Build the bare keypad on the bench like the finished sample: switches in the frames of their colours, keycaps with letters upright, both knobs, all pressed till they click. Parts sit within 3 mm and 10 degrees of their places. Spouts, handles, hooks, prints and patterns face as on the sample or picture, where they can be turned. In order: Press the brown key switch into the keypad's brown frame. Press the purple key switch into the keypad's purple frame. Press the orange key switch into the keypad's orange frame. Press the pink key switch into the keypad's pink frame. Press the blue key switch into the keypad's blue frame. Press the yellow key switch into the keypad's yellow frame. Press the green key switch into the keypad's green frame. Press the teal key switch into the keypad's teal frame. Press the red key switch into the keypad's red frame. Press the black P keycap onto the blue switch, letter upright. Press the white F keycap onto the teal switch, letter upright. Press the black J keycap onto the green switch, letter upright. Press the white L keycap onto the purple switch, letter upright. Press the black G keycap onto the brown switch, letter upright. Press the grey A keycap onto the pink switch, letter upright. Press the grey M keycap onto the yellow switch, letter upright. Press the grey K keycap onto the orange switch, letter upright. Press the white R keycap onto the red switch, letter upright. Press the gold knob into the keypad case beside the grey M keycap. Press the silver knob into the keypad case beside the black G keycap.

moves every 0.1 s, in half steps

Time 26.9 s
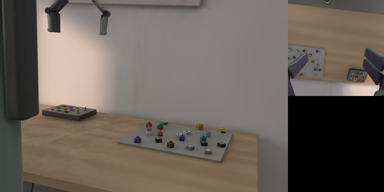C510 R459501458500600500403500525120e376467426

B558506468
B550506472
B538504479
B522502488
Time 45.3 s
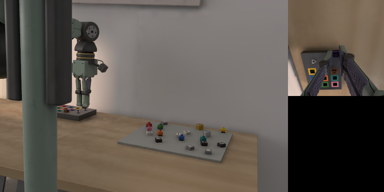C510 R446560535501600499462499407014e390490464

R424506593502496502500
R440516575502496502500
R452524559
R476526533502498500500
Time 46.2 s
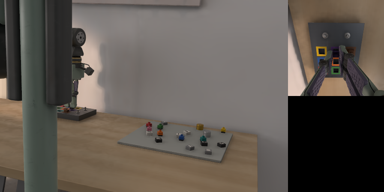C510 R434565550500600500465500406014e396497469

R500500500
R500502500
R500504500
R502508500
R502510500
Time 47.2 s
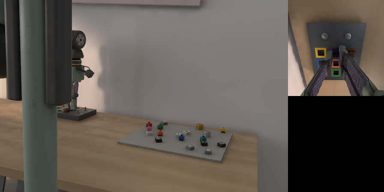C510 R434568550500600500465500406014e396498469

R500512500
R500518500
R500524500
R500528502
hold
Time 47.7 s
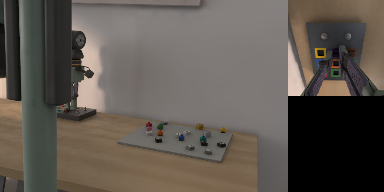C510 R434568550500600500465500406014e396498469

hold
R500518502
R500510502
R500502502
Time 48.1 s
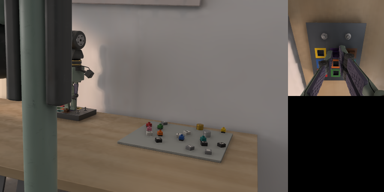C510 R434568550500600500465500406014e396498469

R500498502
R500496502
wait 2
R500496502502500500511
hold
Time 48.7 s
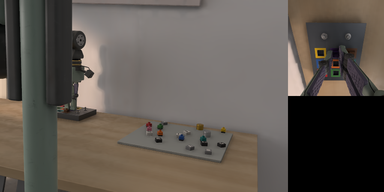C510 R434568550500600500465500406014e395498469

hold
hold
hold
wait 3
R500486500
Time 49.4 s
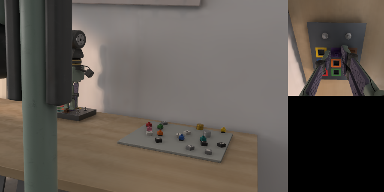C510 R434567551500600500465500406025e395498469

R502474498
R511464493500498500500
R524468483498496500500
R548480468498492500500
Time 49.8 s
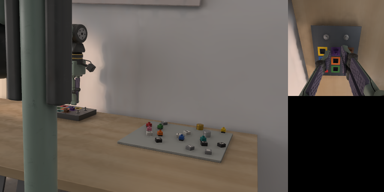C510 R436561549500600500466500406025e395494468

R568494452500488500500
R588500438500484500500
R599500432500482500500
R606500429500480500500
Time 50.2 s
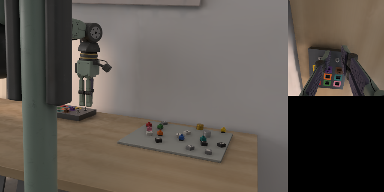C510 R450560539500600500474500403025e396491468

R606500429500480500500
R606500429498480500500
R606500429498480500500
R608500427498480498500
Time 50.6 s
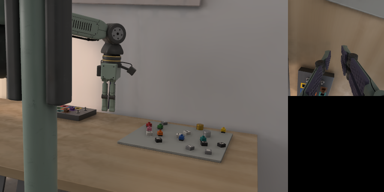C510 R475560523499600500490500400025e402487471

R606500427498482498500
R606500427498482500500
R606500429500480500500
R603502430500480500500
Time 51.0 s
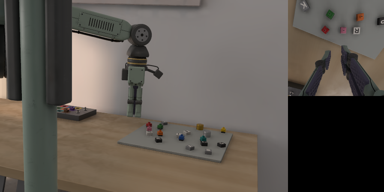C510 R497560507499600500504500400025e414485475

R595506435500482498500
R580514443500486498500
R562522457500488500500
R535524476
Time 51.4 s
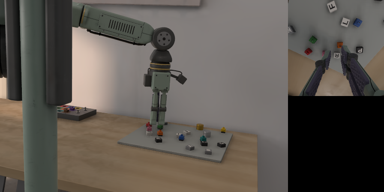C510 R513563496499600500515501401025e426485478

R515520490
hold
hold
R500500502
